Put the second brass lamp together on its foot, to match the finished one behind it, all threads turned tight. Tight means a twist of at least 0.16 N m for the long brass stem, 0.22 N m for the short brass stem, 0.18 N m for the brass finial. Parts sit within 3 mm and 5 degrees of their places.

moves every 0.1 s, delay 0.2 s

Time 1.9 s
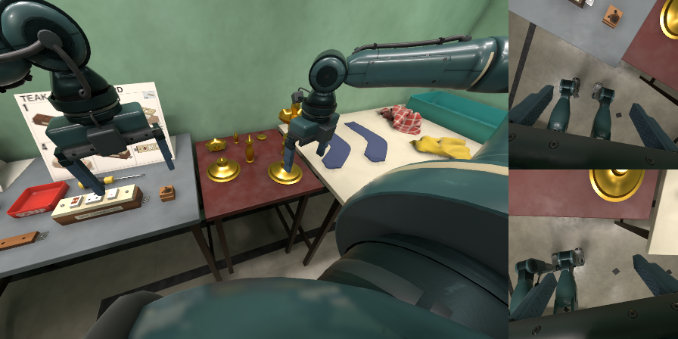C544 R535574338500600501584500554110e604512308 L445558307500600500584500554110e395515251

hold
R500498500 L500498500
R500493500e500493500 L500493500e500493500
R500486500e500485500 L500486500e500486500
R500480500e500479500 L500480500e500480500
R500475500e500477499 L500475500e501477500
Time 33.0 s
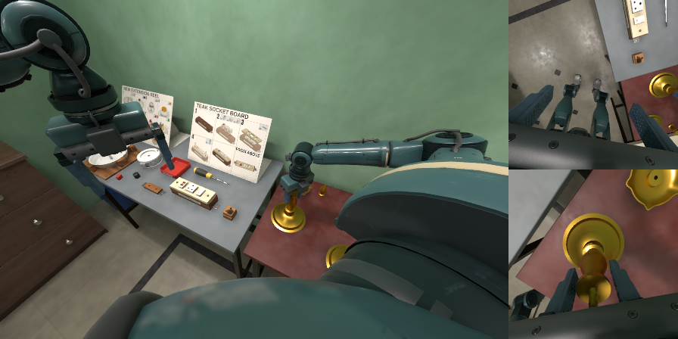C543 R537635354500600501584500555046e598554318 L444560309500600500584500554110e394516253

R500500500500443500500
R500500500500443500500
R500500500500442500500
R500500500500442500500
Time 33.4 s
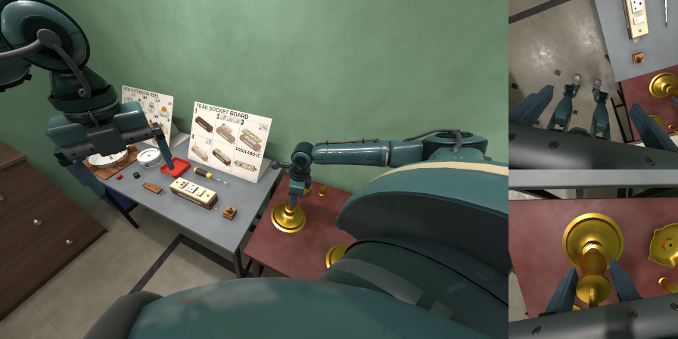C543 R537635354500600501515499599046e598554318 L444560309500600500584500554110e394516253

R500500500500442499500
R500500500500442499500
R500500500500443500500e499496502
R500500500500443500500
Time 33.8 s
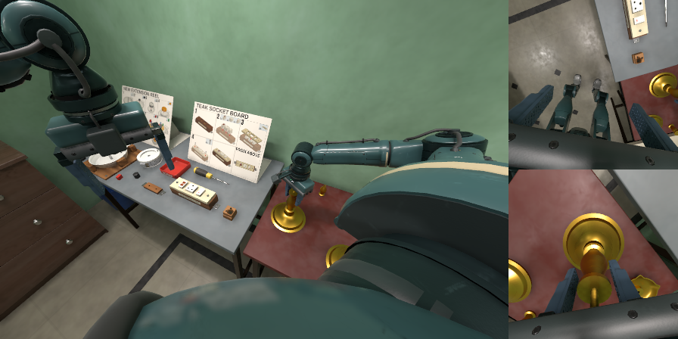C543 R537635354500600501437499578046e598554319 L444560309500600500584500554110e394516253

R500500500500446500500
R500500500500465500500
hold
R500500500500498500500
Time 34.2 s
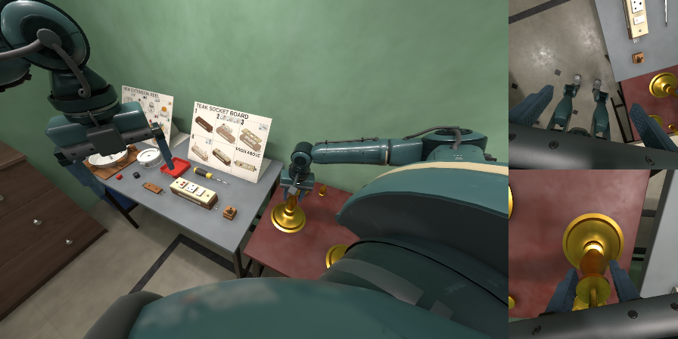C543 R537635354500600501400500508046e598553319 L444560309500600500584500554110e394516253

hold
hold
R500500500500500500477
hold
hold
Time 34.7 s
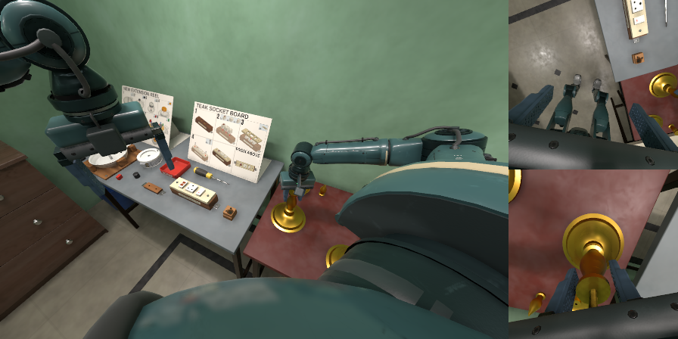C543 R537635354500600501400500496046e598553319 L444560309500600500584500554110e394516253

hold
R500500500500504500500
R500500500500522500500
R500500500500542500500
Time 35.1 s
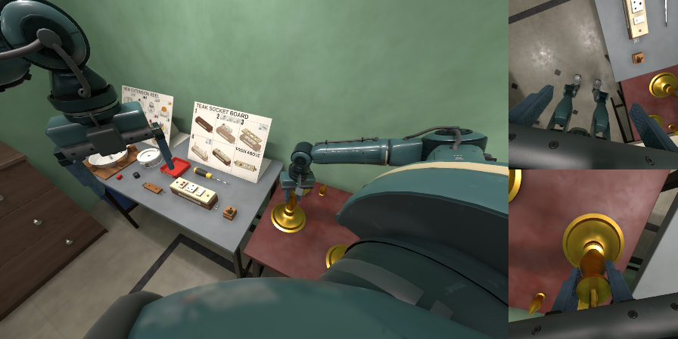C543 R537635354500600501400500496035e598553319 L444560309500600500584500554110e394516253

R500500500500552500500
R500500500500554500500
R500500500500554500500
R501500500500554500500
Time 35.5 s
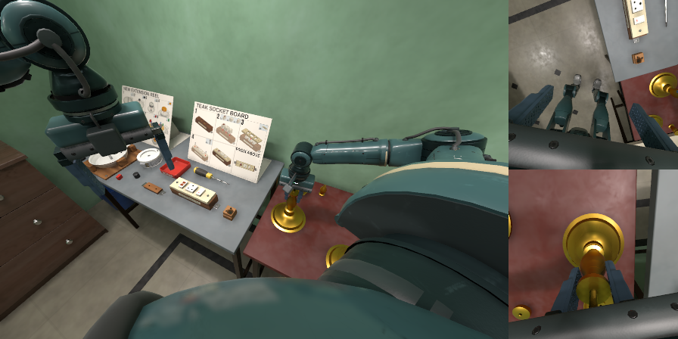C543 R537635354500600501410500544035e598554319 L444560309500600500584500554110e394516253

R501500500500555500500
R501500500500555500500
R501500500500554500500
R501500500500554500500e501497500
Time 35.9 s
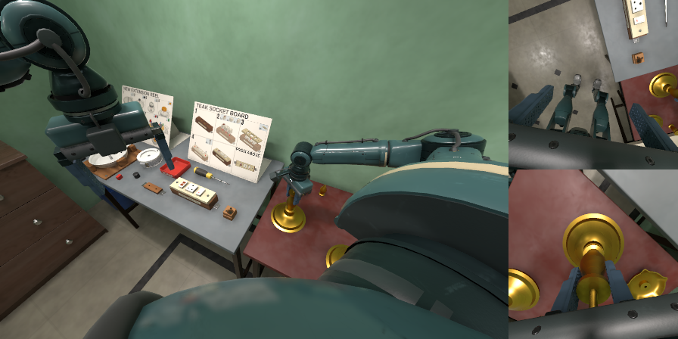C543 R537635354500600501467499594035e598555319 L444560309500600500584500554110e394516253

R501500499501555500500
R501500499501555500500
R501500499500554500500
R501500499500554500500
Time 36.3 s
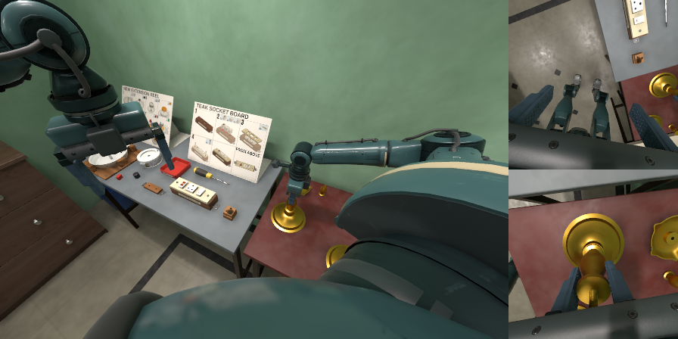C543 R537635354500600501552499585035e598555319 L444560309500600500584500554110e394516253

R501500499500554500500
R501500499500555500500
R500500499500555500500
R500500499500554500500
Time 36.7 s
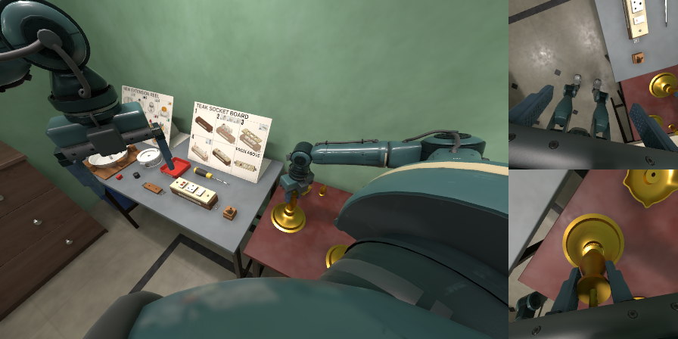C543 R537635354500600501597500524035e598555318 L444560309500600500584500554110e394516253

R500500499500554500500
R500500499500554500500
R500500499500554500500
R500500499500554500500e500497501
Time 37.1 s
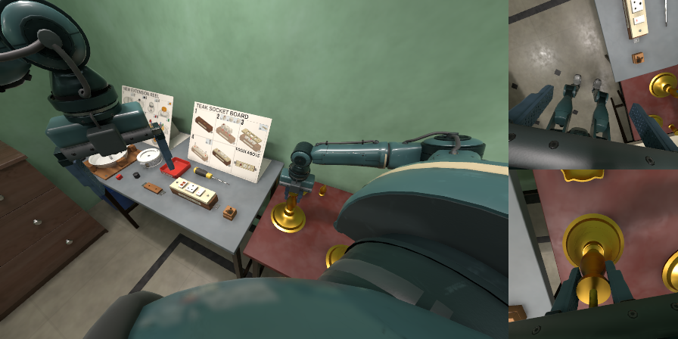C543 R537635354500600501590500457035e598556318 L444560309500600500584500554110e394516253

R500500499500555500500
R500500499500551500500
R500500499500533500500
hold
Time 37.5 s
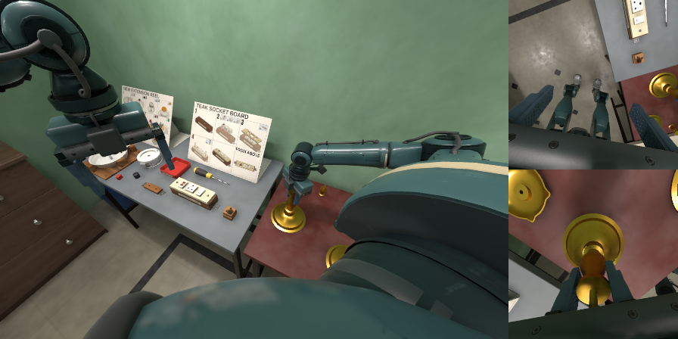C543 R537636354500600501533501406035e598556318 L444560309500600500584500554110e394516253

hold
R500500499500501500500
hold
R500500499500501500540
R500500499500501500540
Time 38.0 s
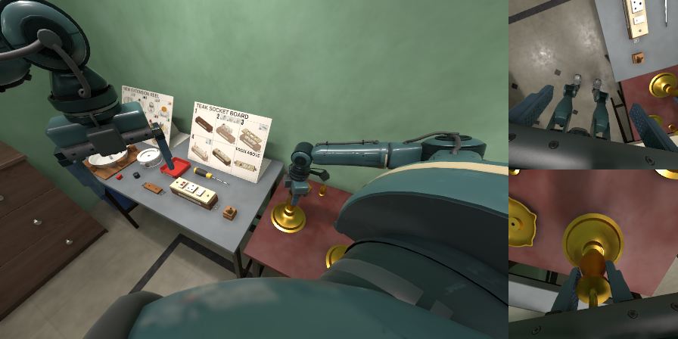C543 R537636354500600501505501400035e598556318 L444560309500600500584500554110e394516253

R500500500500500500539
hold
hold
hold
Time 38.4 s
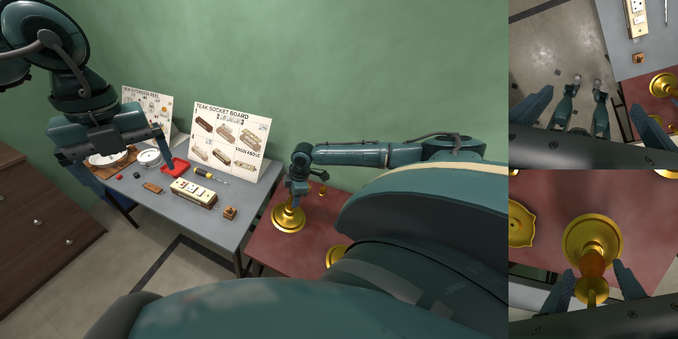C543 R537636354500600500505500400060e598556318 L444560309500600500584500554110e394516253

hold
hold
R500497500
R501484500500496500500
R504471501501490500500
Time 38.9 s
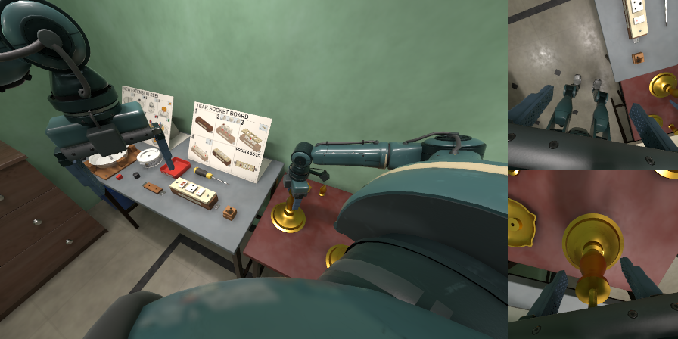C543 R537636354500600501505501400076e598556318 L444560309500600500584500554110e394516253

R513468503501485500500
R522474504500483500500
R533488506499483500500
R540501508500483500500
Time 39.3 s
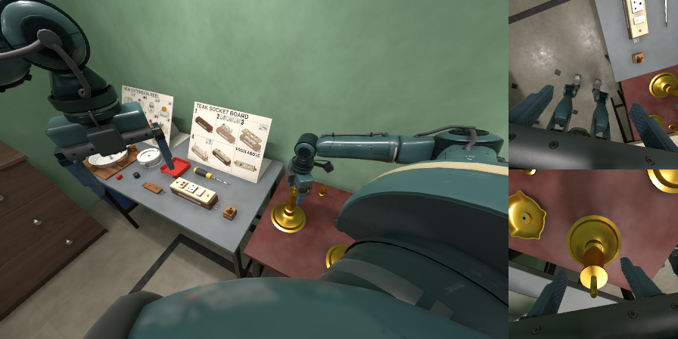C543 R539626355500600502518502402076e601551316 L444560309500600500584500554110e394516253

R545513509500484499500
R546520508500484499500
R547524508500485500500
R547525509500486500500
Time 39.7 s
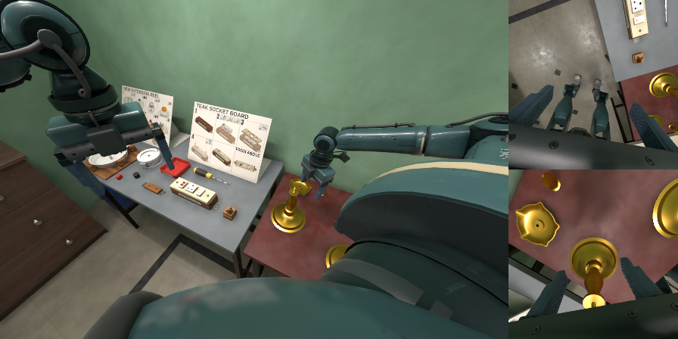C543 R555625358500600501541501409076e607542311 L444560309500600500584500554110e394516253

R546524509500486500500
R546524509500486500500
R546524509500486499500
R546524508500486499500
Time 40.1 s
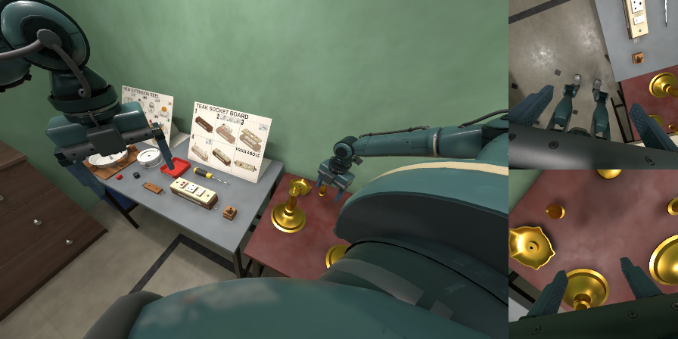C543 R574635361500600501559501419076e609539308 L444560309500600500584500554110e394516253

R546524508500486500500
R546524508500486500500
R544525509500486500500
R542527508500486500500
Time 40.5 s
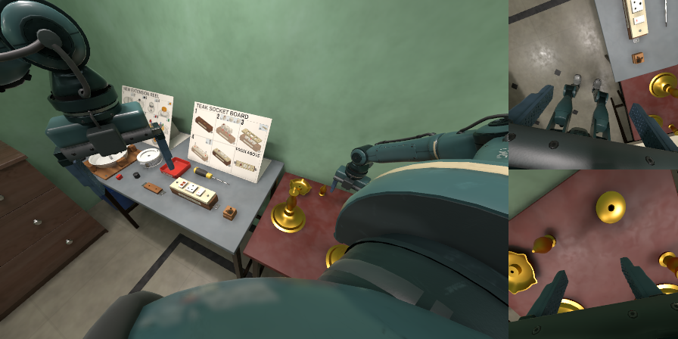C543 R594645365500600501574500433076e608541309 L444560309500600500584500554110e394516253

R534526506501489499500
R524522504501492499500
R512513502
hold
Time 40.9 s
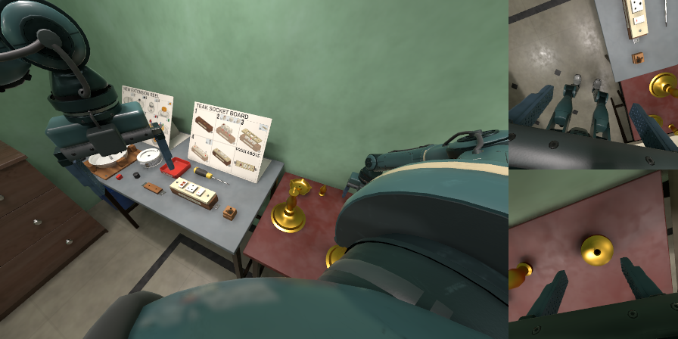C543 R611656368500600501585500447076e605551311 L444560309500600500584500554110e394516253

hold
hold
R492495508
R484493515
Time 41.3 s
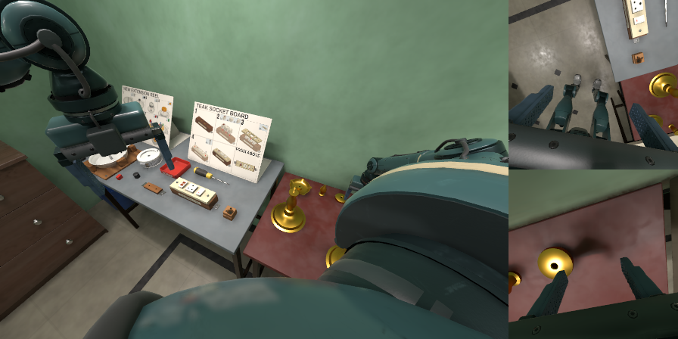C543 R614659368501600501587500450076e604555312 L444560309500600500584500554110e394516253

R479498518
R481505516
R488506510
R496503504
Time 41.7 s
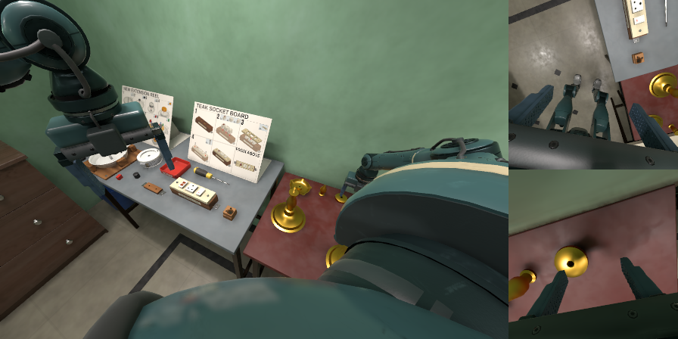C543 R609658373501600501587500450076e602556314 L444560309500600500584500554110e394516253

hold
hold
R495507504
R492513508
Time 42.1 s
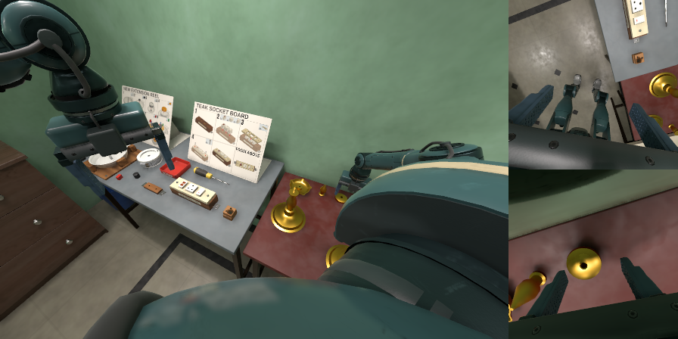C543 R606659376501600501587500450076e600559315 L444560309500600500584500554110e394516253

R493517507
R498515503
R500510501
hold
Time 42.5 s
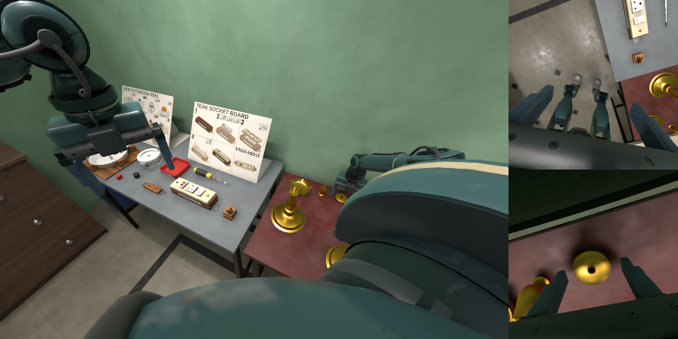C543 R604665378501600501587500450076e595566317 L444560309500600500584500554110e394516253

hold
hold
R500500500500500500466
hold
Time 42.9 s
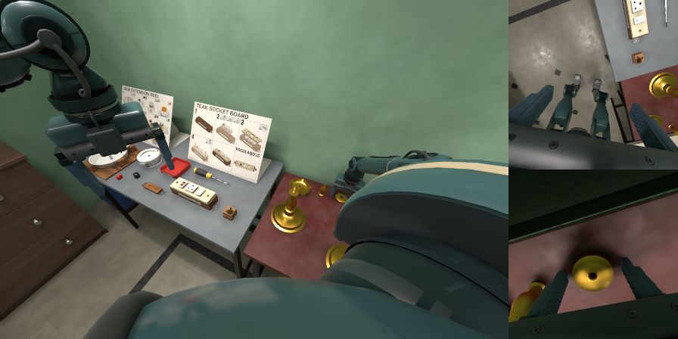C543 R604666378501600501587500450076e594567318 L444560309500600500584500554110e394516253

hold
hold
hold
hold
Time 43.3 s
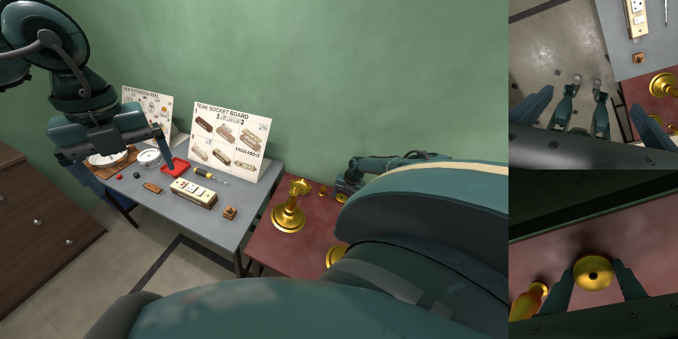C543 R604666378501600501587500450056e594567318 L444560309500600500584500554110e394516253

R499497499500499500500
R494484498500494500500e511481500
R487469496500490500500
R477459492500487500500
R467458488500484500500
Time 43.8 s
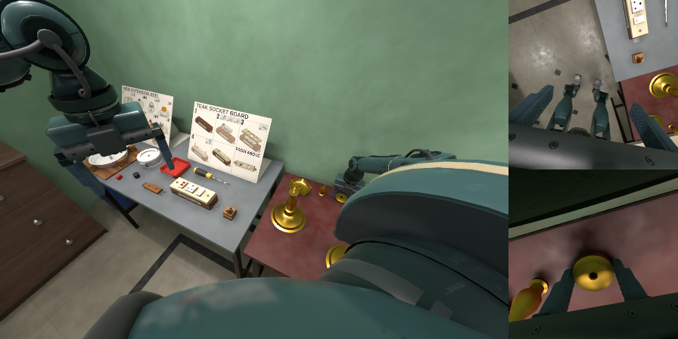C543 R602664378501600501588500453056e595564317 L444560309500600500584500554110e394516253

R461460486500483500500
R459462485499484500500
R458463486499484501500
R458464486500484501500
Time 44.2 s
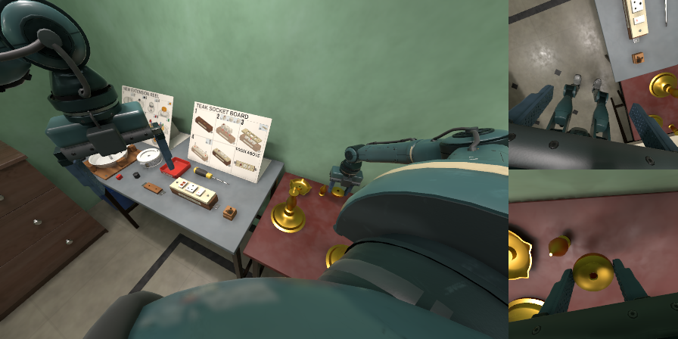C543 R590648373501600502596499473056e604549313 L444560309500600500584500554110e394516253

R458465485500484501500
R458465485499485500500
R458464485499485500500
R457464485500484500500
